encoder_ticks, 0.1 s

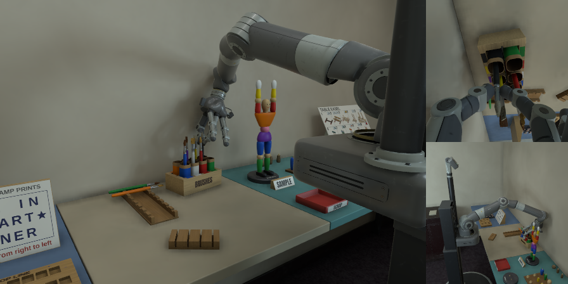R joints -21 67 -52 60 34 107 114, 745 87 176, -10 40 -91, -99 -8 7, 6, tips 0 -16 176, 30 117 163, 0 14 178, -30 117 164. Torso joints 746. Base. Camera -312 593 403, 87 -45 -20, -46 -89 0
1804,2809,1458,2734,2436,3270,3350,6,0,-16,176,30,117,163,0,14,178,-30,117,164,746,0,0,2048

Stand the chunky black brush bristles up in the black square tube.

1799,2817,1453,2740,2451,3261,3348,0,0,-14,175,30,118,162,0,10,177,-30,117,163,746,0,0,2048
